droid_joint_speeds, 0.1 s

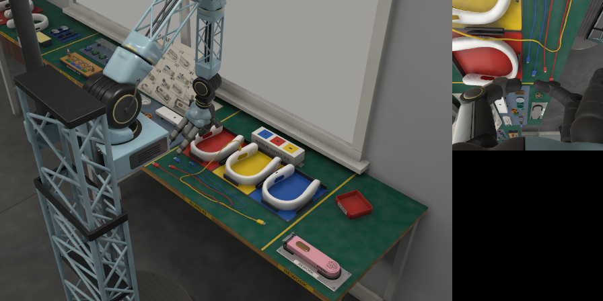R joints -4 49 6 131 -97 -8 -76, 494 137 152, -4 21 -98, -100 -3 3, 20, tips 0 -23 158, 30 124 157, 0 21 160, -30 124 157. Torso joints 699. Base. Camera -637 -1230 1489, 54 57 -62, 73 -68 0

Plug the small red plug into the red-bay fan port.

[-0.11, 0.07, -0.08, 0.10, 0.94, -0.19, -0.90, 0.87, 0.000, 0.000, 0.000, 0.000, 0.000, 0.000, 0.000, 0.000, 0.000, 0.000, 0.000, 0.000, -0.002, 0.000, 0.000, 0.00]
